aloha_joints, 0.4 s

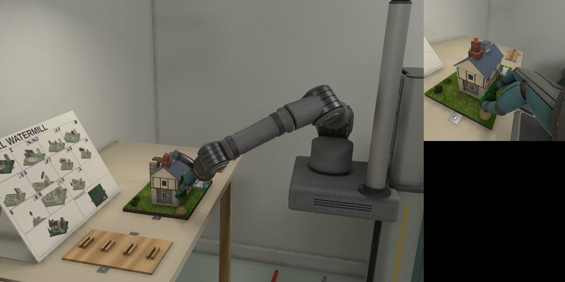R joints -85 64 -52 74 -4 69 153, 468 298 86, 57 -1 -82, 0 -100 2, 12, tips 13 21 104, 12 55 106, 5 37 58. Torso joints 571. Base. Camera 115 1315 566, 24 -92 -30, -97 -26 1
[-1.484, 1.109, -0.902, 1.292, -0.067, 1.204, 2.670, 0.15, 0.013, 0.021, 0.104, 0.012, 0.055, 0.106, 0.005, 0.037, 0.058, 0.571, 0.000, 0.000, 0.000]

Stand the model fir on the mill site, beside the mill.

[-1.456, 1.098, -0.890, 1.274, -0.058, 1.219, 2.633, 0.00, 0.014, 0.027, 0.103, 0.013, 0.050, 0.104, 0.005, 0.037, 0.058, 0.570, 0.000, 0.000, 0.000]
